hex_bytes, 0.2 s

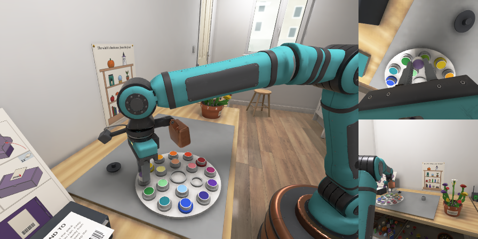R -95 343 373, -1 100 0, -50 0 86, 28. Camera 417, 1 42 91, 100 -2 0

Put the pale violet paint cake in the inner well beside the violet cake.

60E722800800800800FFC
